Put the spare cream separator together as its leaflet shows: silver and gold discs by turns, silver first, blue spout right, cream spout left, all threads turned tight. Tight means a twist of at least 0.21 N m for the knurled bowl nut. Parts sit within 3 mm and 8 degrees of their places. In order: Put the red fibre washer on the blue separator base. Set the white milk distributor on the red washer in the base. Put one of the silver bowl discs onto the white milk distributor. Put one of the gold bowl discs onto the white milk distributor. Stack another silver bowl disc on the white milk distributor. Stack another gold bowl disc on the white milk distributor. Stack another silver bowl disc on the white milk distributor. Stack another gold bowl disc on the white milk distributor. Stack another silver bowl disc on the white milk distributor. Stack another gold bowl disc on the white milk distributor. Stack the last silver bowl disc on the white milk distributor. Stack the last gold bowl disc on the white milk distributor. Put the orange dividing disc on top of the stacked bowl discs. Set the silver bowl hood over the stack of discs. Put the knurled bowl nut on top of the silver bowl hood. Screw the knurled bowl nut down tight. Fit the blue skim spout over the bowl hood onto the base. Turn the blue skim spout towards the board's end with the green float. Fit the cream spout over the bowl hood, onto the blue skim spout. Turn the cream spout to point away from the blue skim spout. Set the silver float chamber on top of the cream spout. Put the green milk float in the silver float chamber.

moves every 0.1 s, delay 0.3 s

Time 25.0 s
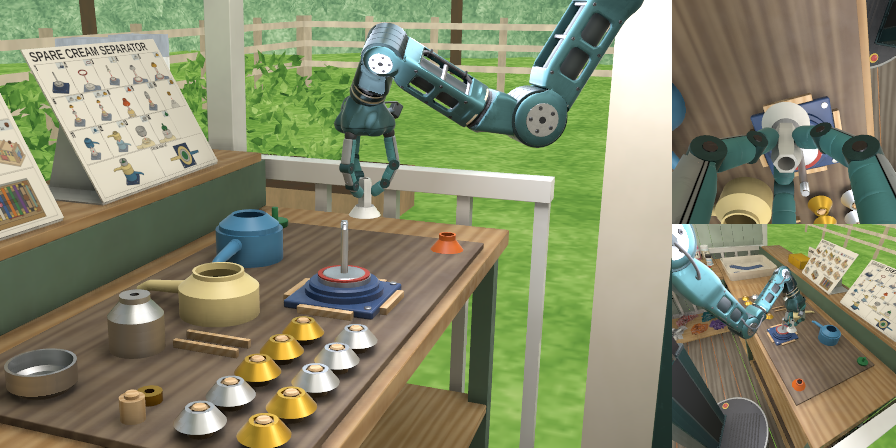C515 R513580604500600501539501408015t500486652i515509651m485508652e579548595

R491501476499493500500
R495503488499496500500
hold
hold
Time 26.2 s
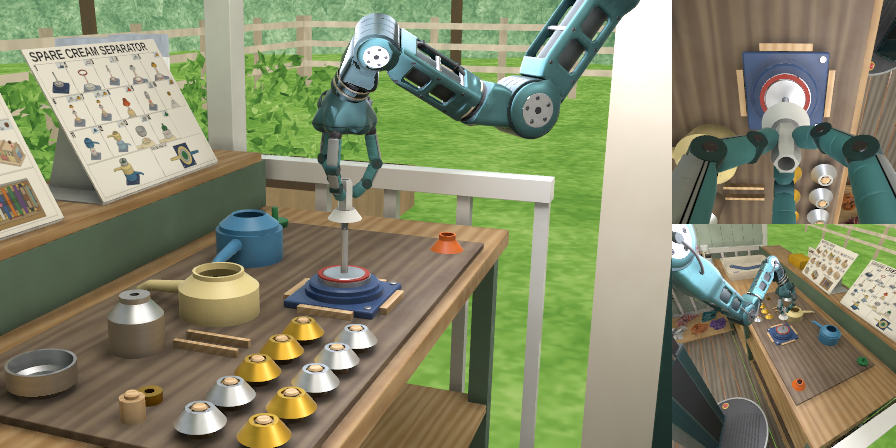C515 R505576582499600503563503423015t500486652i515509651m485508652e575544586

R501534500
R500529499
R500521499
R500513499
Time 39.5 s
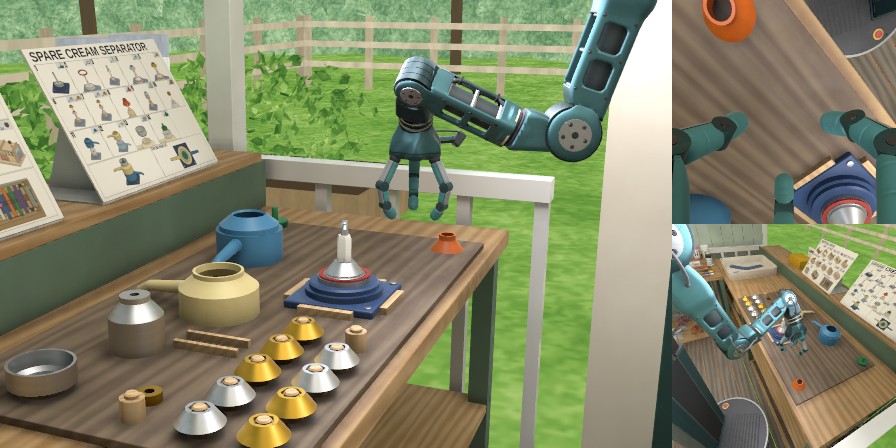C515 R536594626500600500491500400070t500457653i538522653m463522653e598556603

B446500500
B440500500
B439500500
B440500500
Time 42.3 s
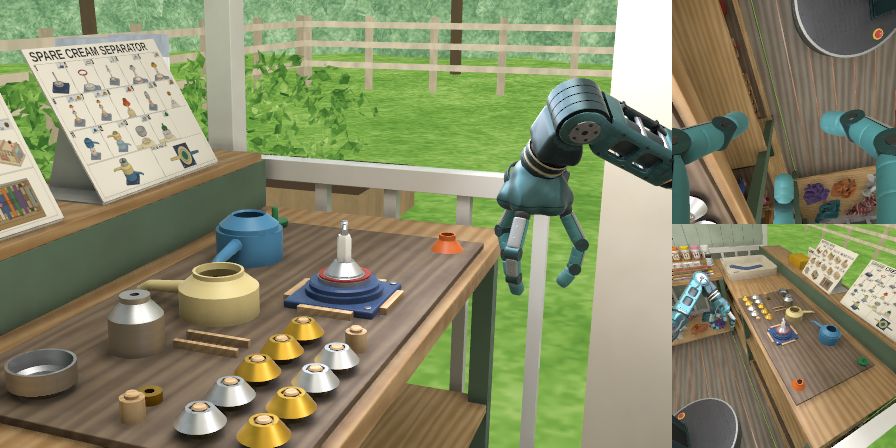C515 R568594527500600500546500411070t500457653i538522653m463522653e633555541

B500500585
B500500584
B500500581
B500500578
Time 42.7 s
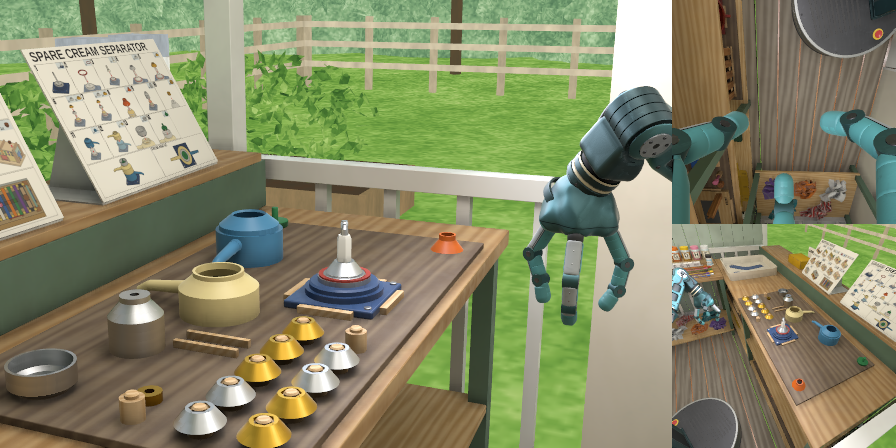C515 R577594502500600500567500426070t500457653i538522653m463522653e635556531

B500500575
B500500572
B500500567
B500500563
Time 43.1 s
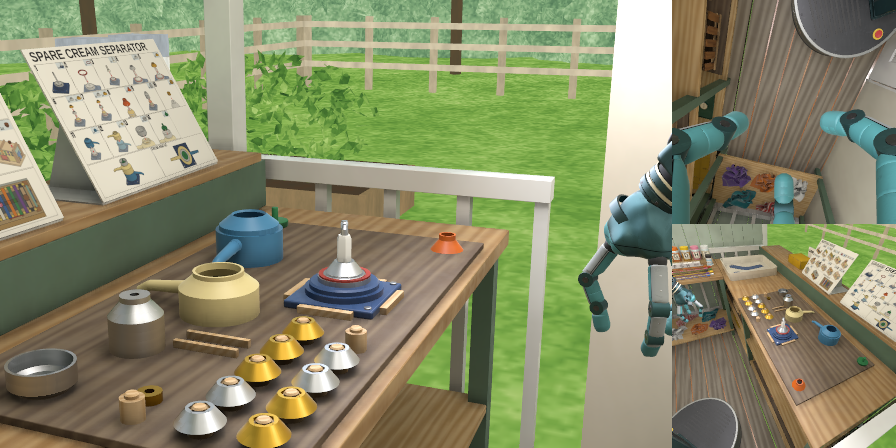C515 R591594480500600500583500444070t500457653i538522653m463522653e640556523

B500500558
B500500552
B500500545
R499500500 B500500539
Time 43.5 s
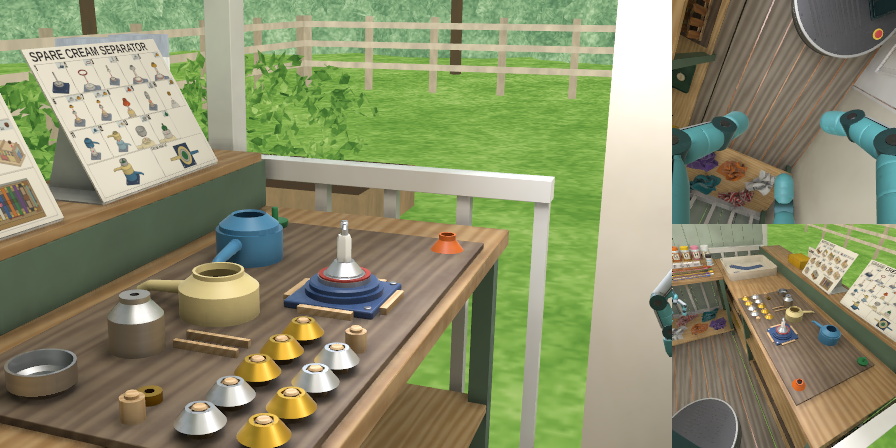C515 R605594466500600500592500460070t500457653i538522653m463522653e646556517

B500500533
B500500526
B500500519
R499500501 B500500512
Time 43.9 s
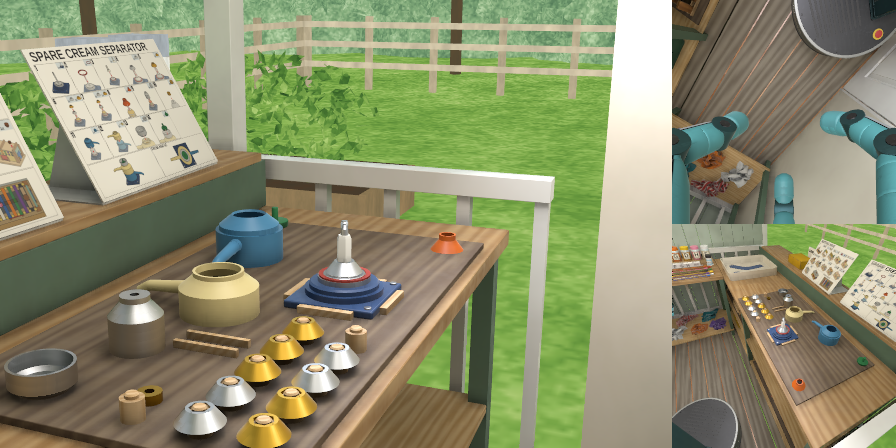C515 R619594456500600500597500476070t500457653i538522653m463522653e651556513

hold
B506500495
B516500484
B528500473
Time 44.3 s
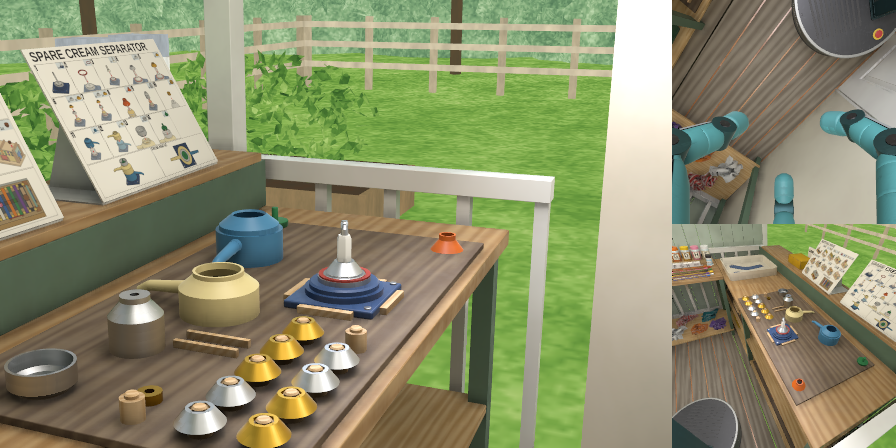C515 R625594453500600500598500482070t500457653i538522653m463522653e653556512

B538499463
R495502498 B548498454
R496501499 B555498447
B561497444
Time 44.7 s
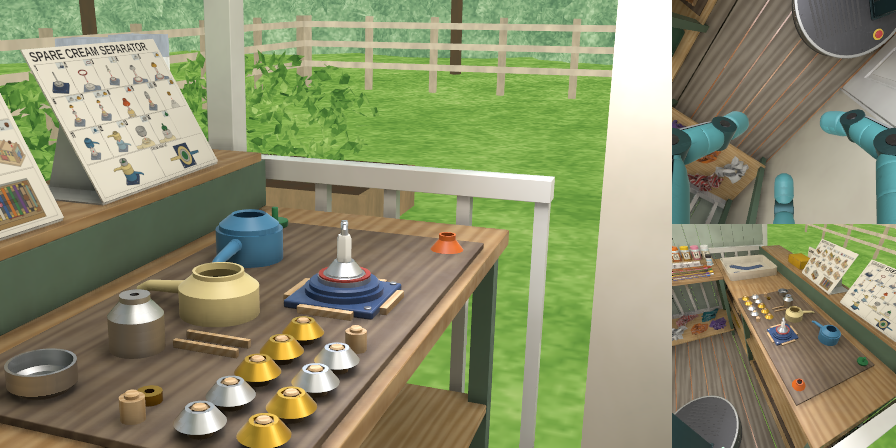C515 R619593452499600499598500480070t500457653i538522653m463522653e647556509

R499500501500501500500 B565497439
R499500501 B566496439
B565496439
B563496442
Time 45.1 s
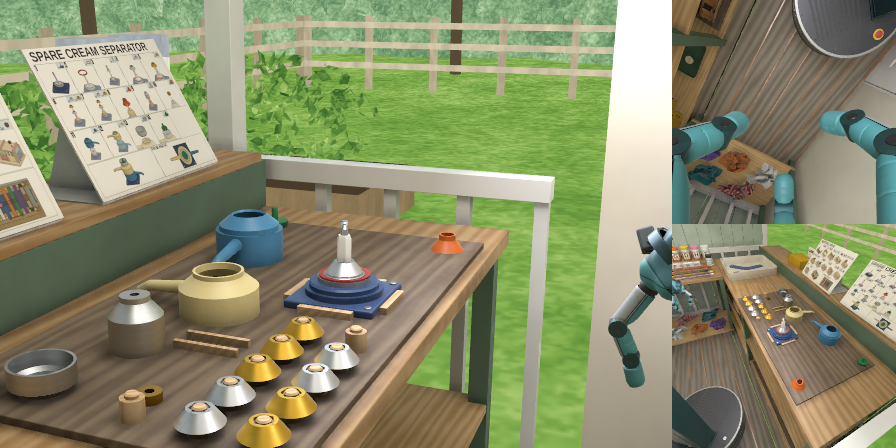C515 R583594448500600500593500464070t500457653i538522653m463522653e622556501

B559497447
B553498453
B544498460
B534499468
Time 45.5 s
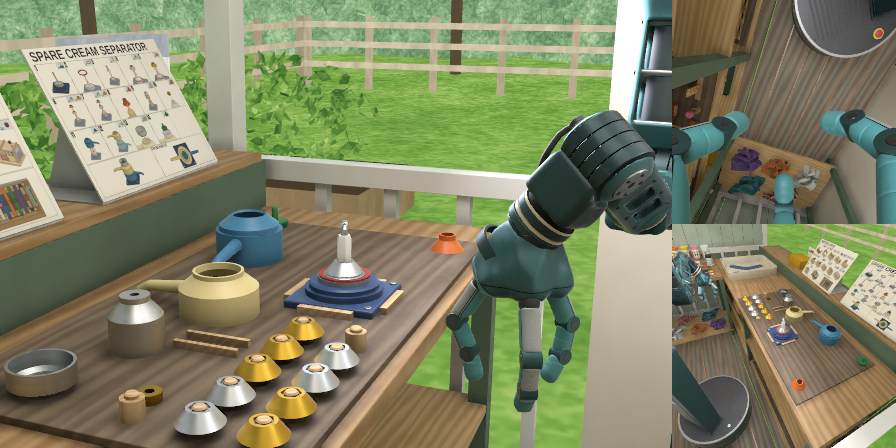C515 R542594450500600500584500446070t500457653i538522653m463522653e591556495

B523499478
B511499489
R504498499
hold
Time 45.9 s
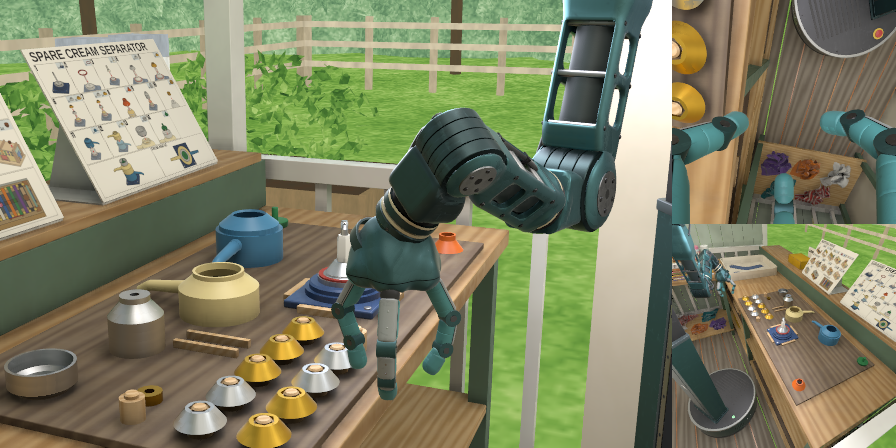C515 R514594456500600500577500436070t500457653i538522653m463522653e568556494

hold
R500500500500499500500
hold
hold
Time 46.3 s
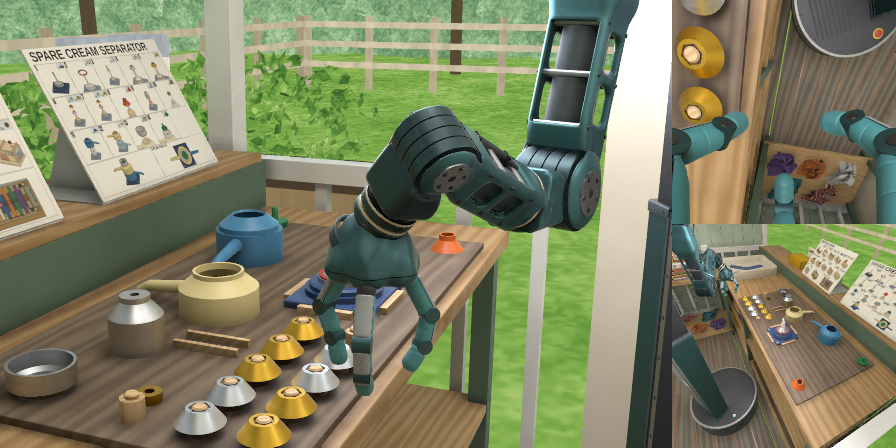C515 R511594458500600500576500435070t500457653i538522653m463522653e565555495

hold
hold
hold
R499500502500501500500 B500500500
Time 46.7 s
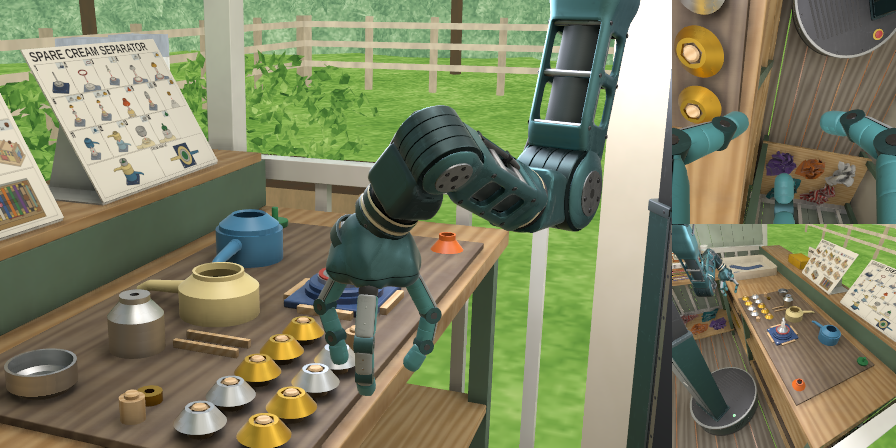C515 R511594457500600500576500436070t500457653i538522653m463522653e565556495

R496502515500505500500
R493505529500509500500
R490506542500513500500
R488506548500516500500
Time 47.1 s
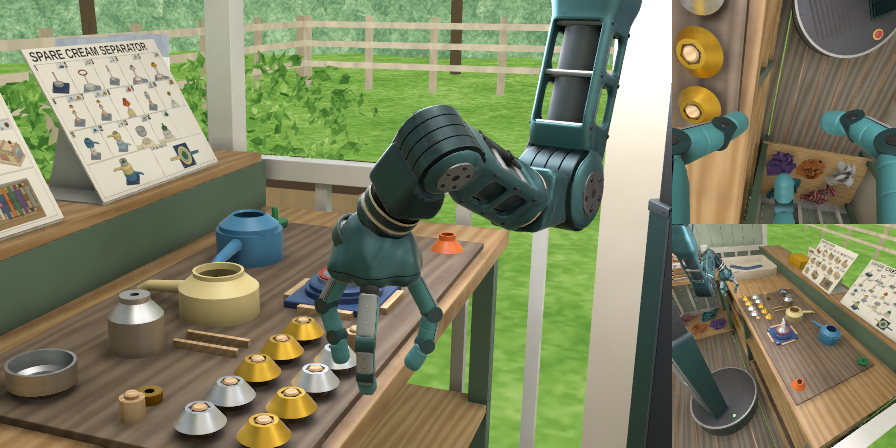C515 R512594458500600500576500435070t500457653i538522653m463522653e565556495

R488507551500518500500
R488508551501519500500
R488508551501519500500
R487507551501519501500
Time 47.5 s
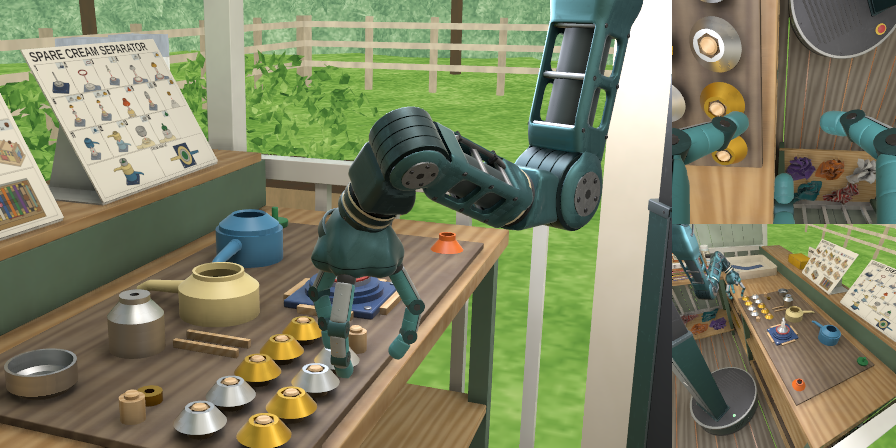C515 R507596474500600500563500422070t500457653i538522653m463522653e567557501

R487507551501519501500
R488508551501518500500
R488507551501517500500
R487507551501517500500
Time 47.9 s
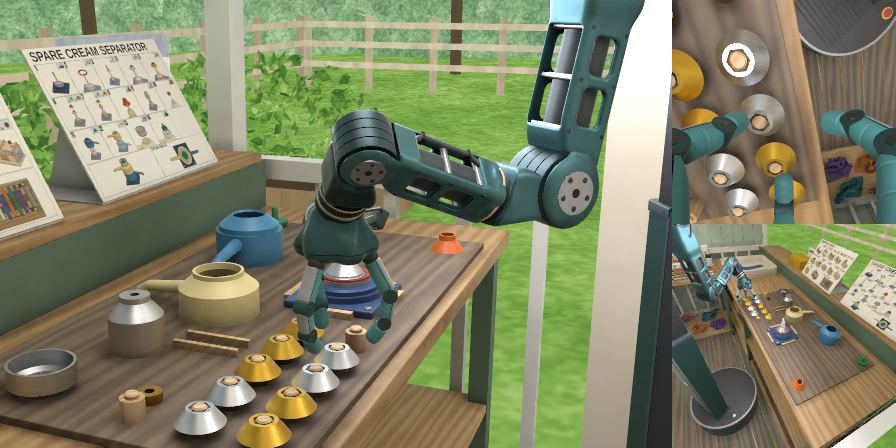C515 R501599496500600499539499408070t500457653i538522653m463522653e566557506

R487507550501517500500
R488507548501515500500
R490506541501512500500
R492504531501509501500
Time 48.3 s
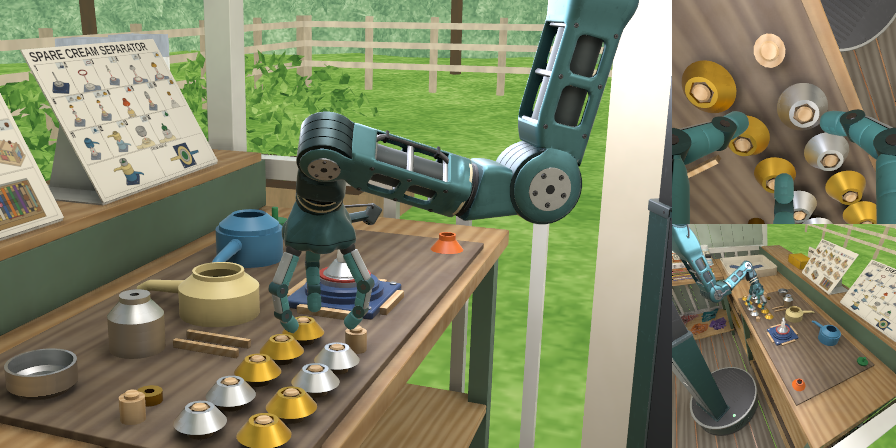C515 R495603518500600500513500401070t500457653i538522653m463522653e562557510

R495502516501505501500
hold
hold
hold
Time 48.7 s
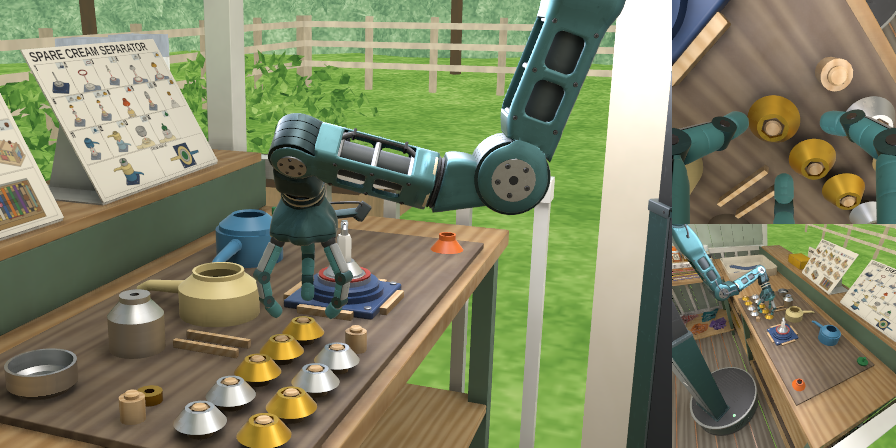C515 R490605536500600500494500400070t500457653i538522653m463522653e555555514

R500500500
hold
R500505501
R500515501499500499500
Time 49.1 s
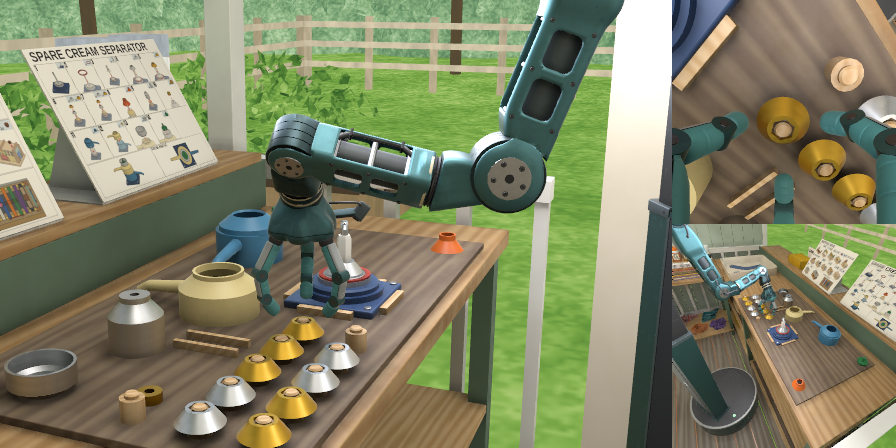C515 R490605537500600500492500400070t500457653i538522653m463522653e554555514

R500520501
R500519500
R500515500
R500512500
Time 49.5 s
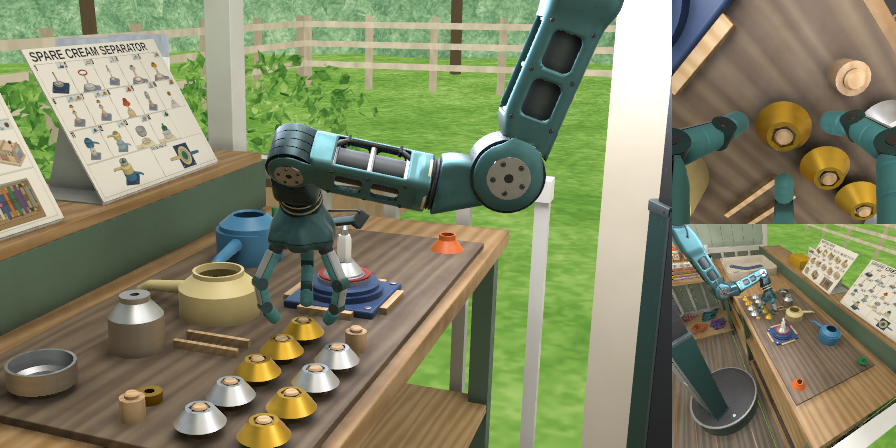C515 R490610537501600500492500400070t500457653i538522653m463522653e554555514

R500508500
hold
hold
hold
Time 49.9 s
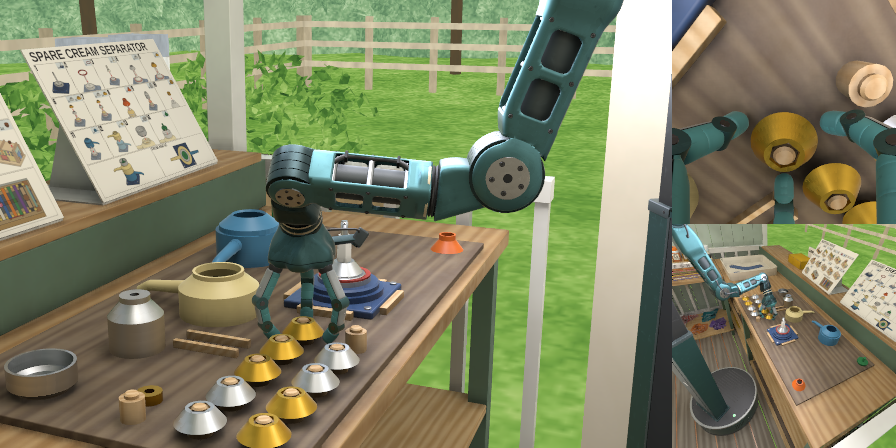C515 R490616537501600500492500400070t500457653i538522653m463522653e554555514

Rt500505500i495497500m505497500
hold
Rt500506500
Rt500506500i495497500m505497500
Rt500506500i495497500m505497500
Rt500506500i495497500m505497500
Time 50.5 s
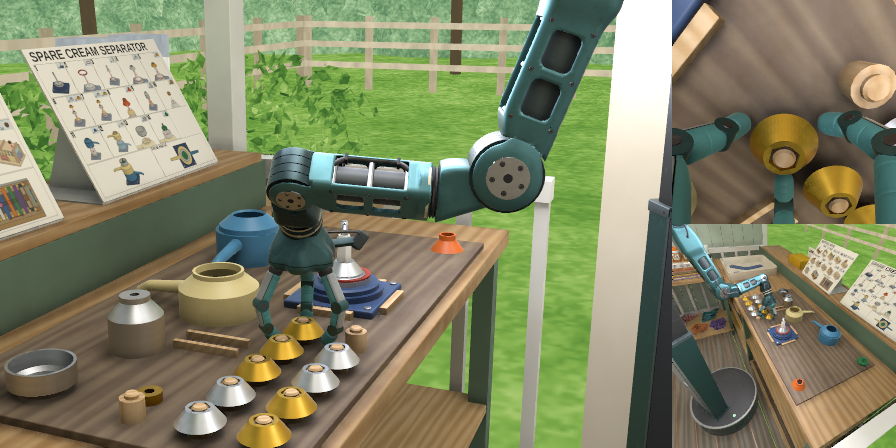C515 R490616537500600500492500400063t500460653i535520653m465520653e554555514

Rt500502499i497499499m503498499
hold
R500494500
R500482500
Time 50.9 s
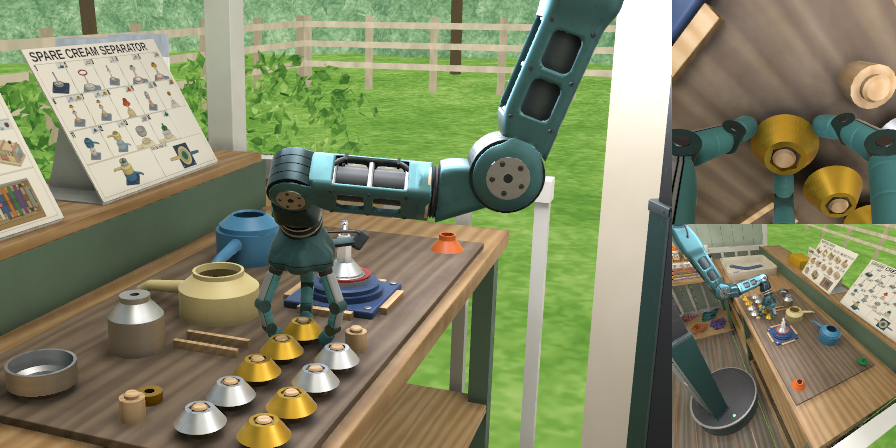C515 R490616537500600500492500400055t500465653i532518653m469518653e554555514

R501471505500499500500
R505466512500497500500
R509467522500494500500
R512470531500491500500
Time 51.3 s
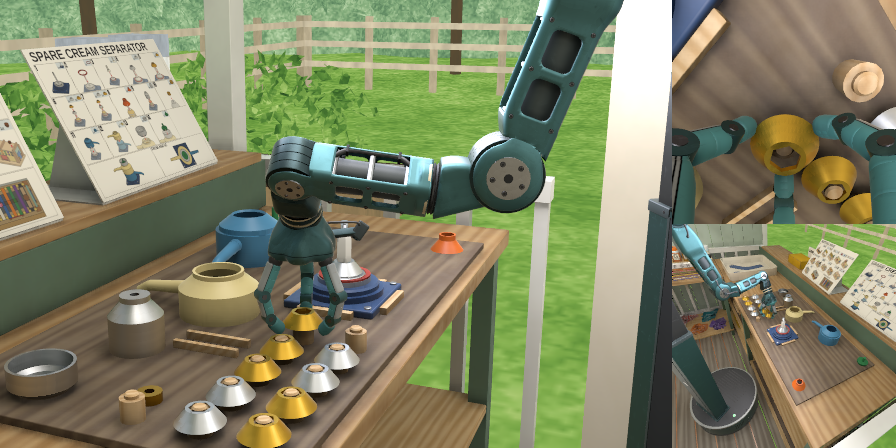C515 R490611538500600500493500400055t500465652i532518653m469518653e554555514

R513472537500489500500
R514474540500489500500
R515475541501488500500
R515477541501487500500
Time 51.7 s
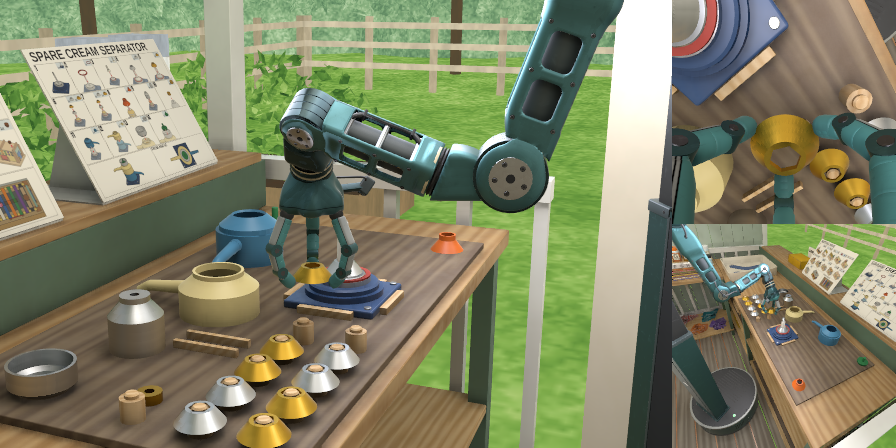C515 R494597548500600499503499400055t500465652i532518653m469518653e556555517

R515479541500487500500
R515482542500487500500
R514489537501488499500
R511498529501490500500
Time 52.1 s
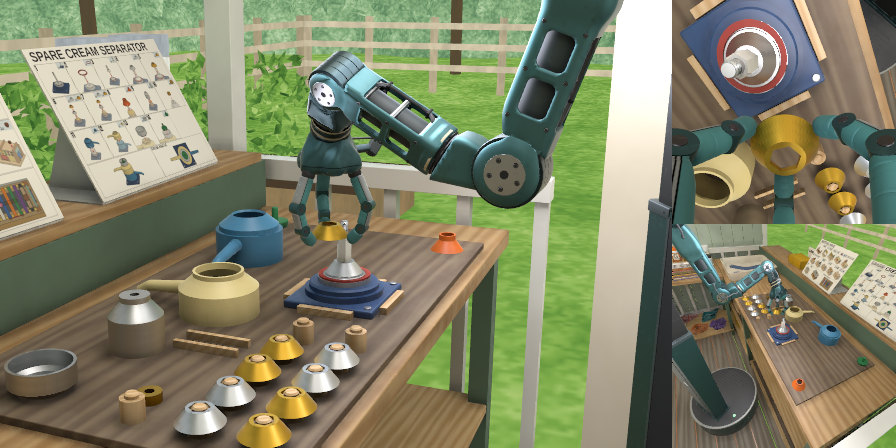C515 R500587566500600499521500402055t500465652i532518653m469518653e558555522

R506503517500494500500
R503503507
R501501501501500500500
hold
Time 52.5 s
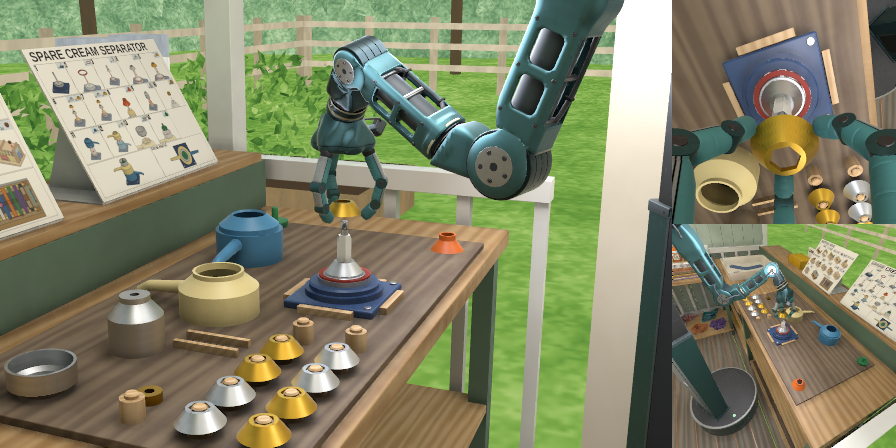C515 R505583581500600499537499407055t500465652i532518653m469518653e558554528

hold
hold
R500514501500499499500
R499527501499498499500
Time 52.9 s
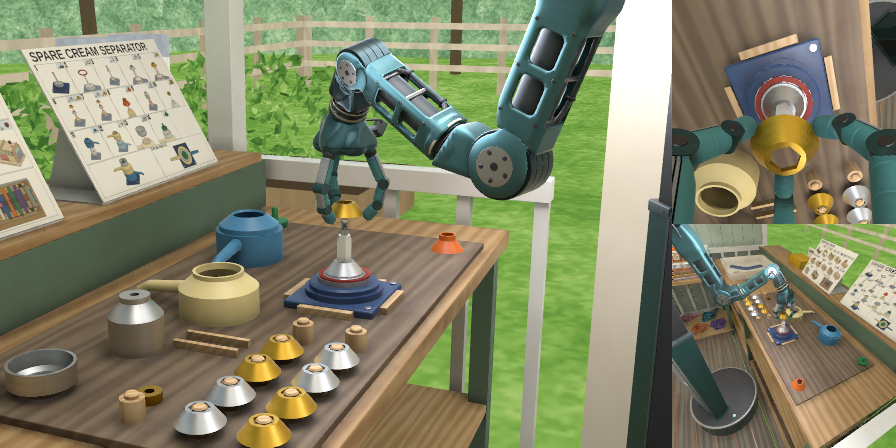C515 R505584582500600500537500407055t500465652i532518653m469518653e559554529

R500528500
R500523500
R500519500
R500515500
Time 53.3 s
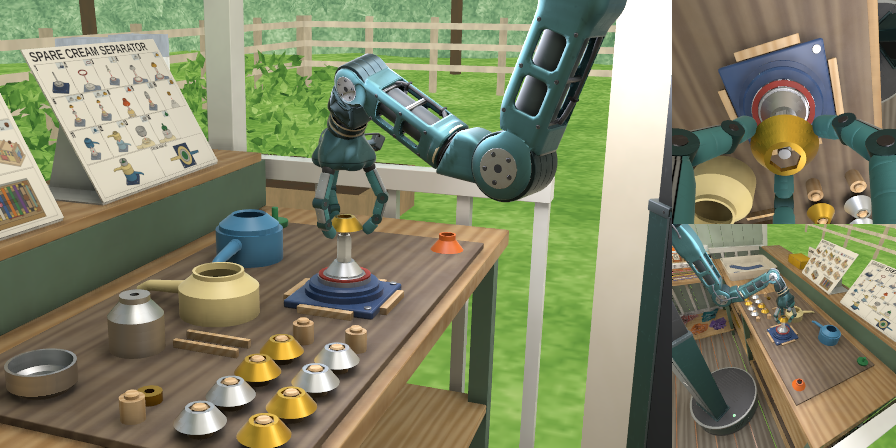C515 R505591582501600499539499408055t500465652i532518653m469518653e560555528

R500515500
R500517500
R500517500
R500515500
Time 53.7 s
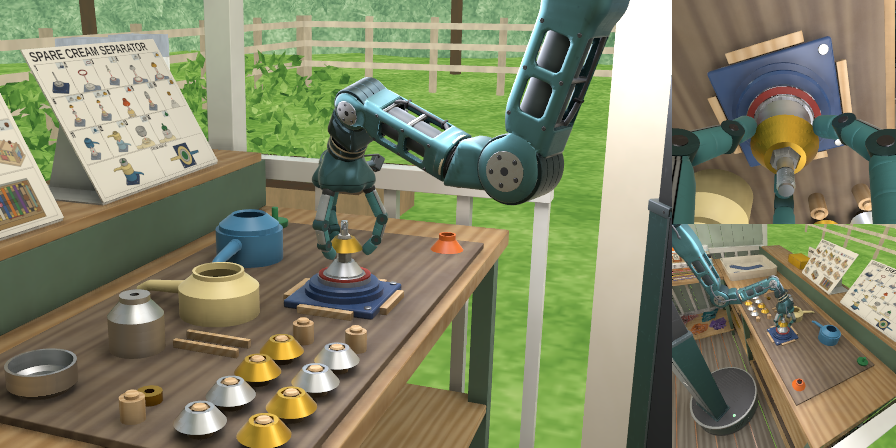C515 R505599582501600499539499408055t500465652i532518653m469518653e562555527

R500509500
hold
hold
Ri498499500
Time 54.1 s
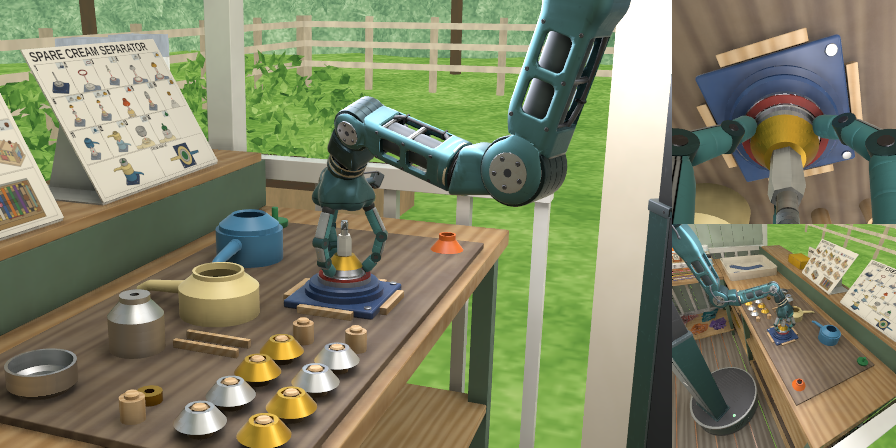C515 R505606582501600499539499408055t500465652i532518653m469518653e563556526

Rt500501500i499500500m501500500
Rt500499500i501500500m499500500
Rt500498500i501501500m499501500
Rt500498500i502501500m498501500
Rt500497500i502501500m497501500
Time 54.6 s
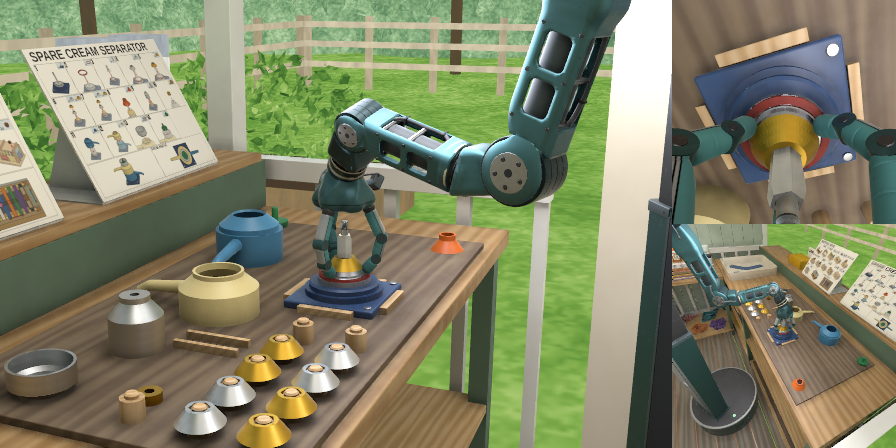C515 R505606582501600499539499408056t500465653i532518653m469518653e563556526

Rt500494500i505503500m494503500
hold
Rt500496500
hold
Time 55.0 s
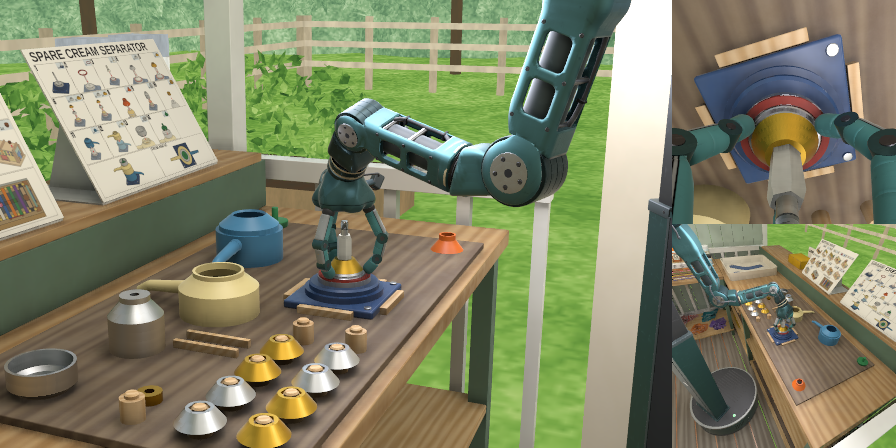C515 R505606582501600499539499408061t500462653i534520653m467519653e563556526

R500498499
R499488498
R498477494500499500500
R492474480500496500500
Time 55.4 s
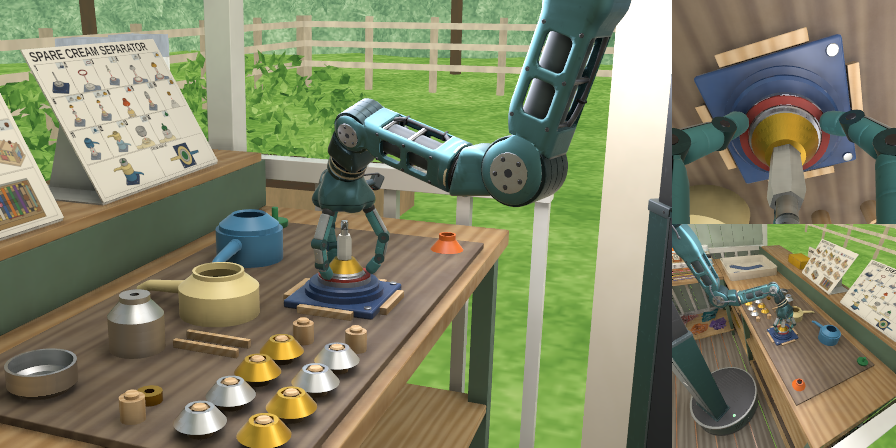C515 R505606582501600499539499408070t500457653i538522653m463522653e563556526

R486477465500493500500
R482485455500492500500
R481492452500491500500
R481497451500490500500
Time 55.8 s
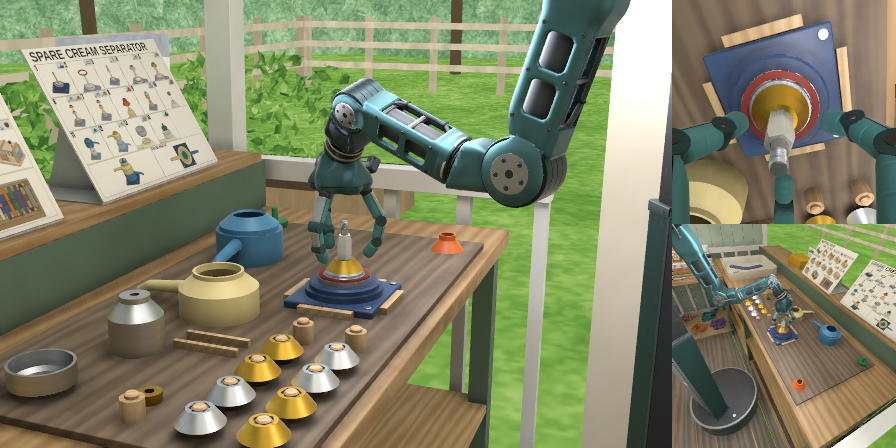C515 R503597576501600500543499410070t500457653i538522653m462522653e562556525

R481499451499490500500
R481501452499490500500
R480503452499490500500
R480504451499490500500
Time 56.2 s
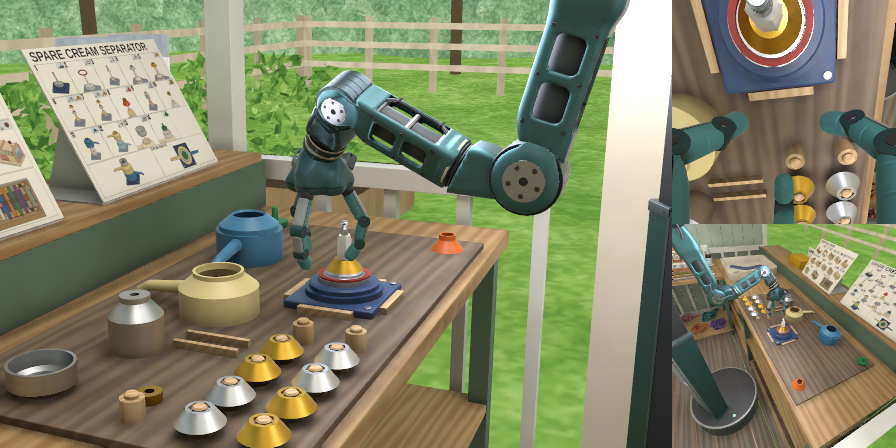C515 R496594558501600501553500415070t500457653i538522653m462522653e563557519

R480505451499490500500
R481506451500490501500
R481506452500490501500
R481506452499491500500
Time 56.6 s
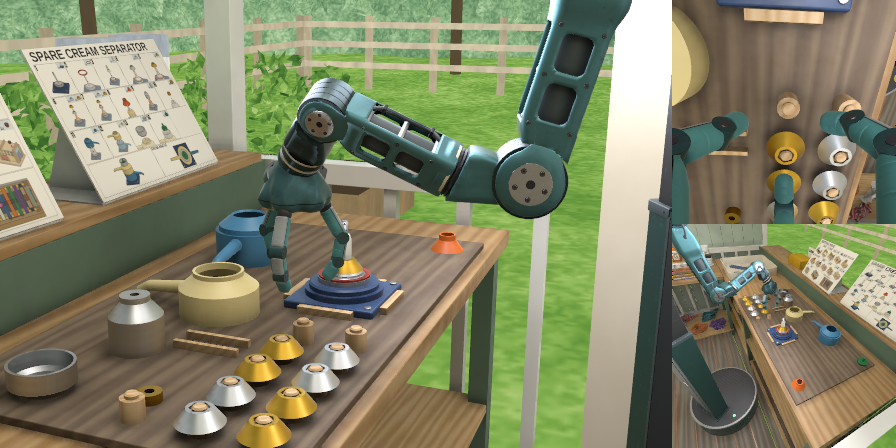C515 R487595534501600500567499426070t500457653i538522653m462522653e561557515

R481507452499491500500
R481508452499492501500
R481508452499493501500
R480508452499493500500
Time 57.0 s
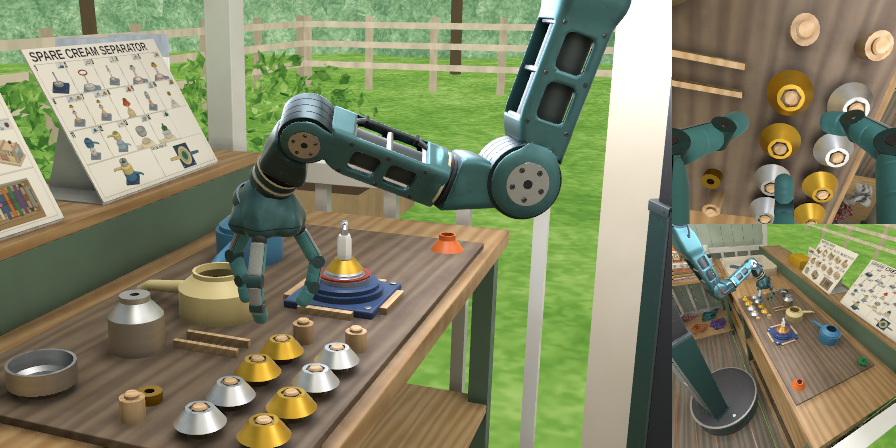C515 R479598512501600501577500436070t500457653i538522653m462522653e557555510

R481508452500494500500
R481509453500494501500
R482509455499495501500
R485507462499496500500
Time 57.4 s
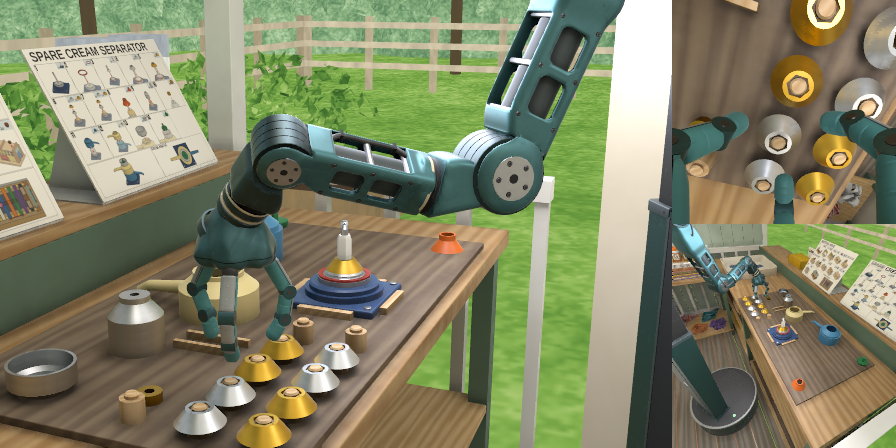C515 R471601491501600500583500445070t500457653i538522653m462522653e549552503

R488505471
R494503485
R498501495
hold
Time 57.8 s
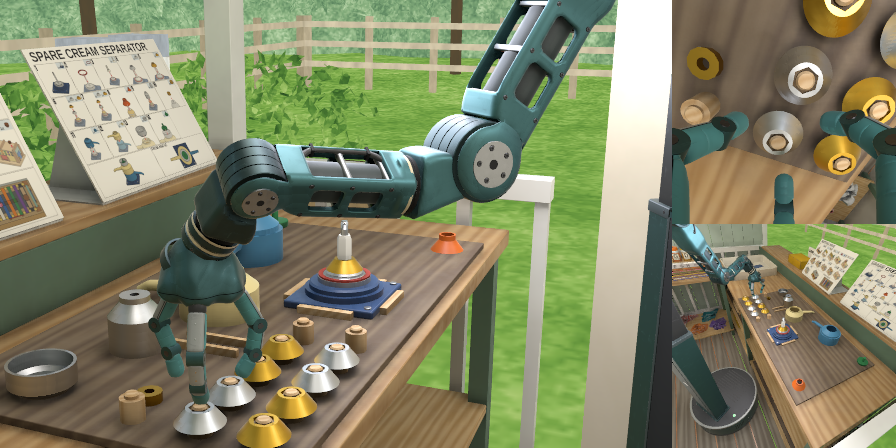C515 R465605473501600500587500451070t500457653i538522653m462522653e540547494

hold
R500509501500499500500
R500519500
R500521500
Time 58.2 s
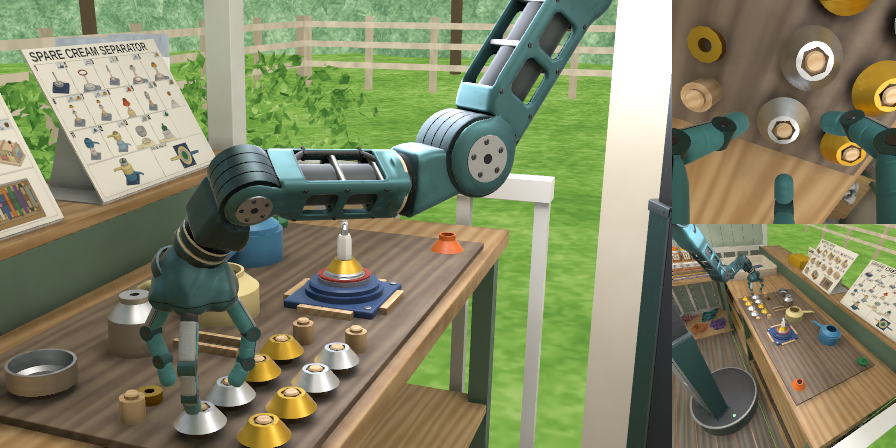C515 R464606470500600500587500451070t500457653i538522653m462522653e538545491

R500517500
R500513500
R500510500
R500506500
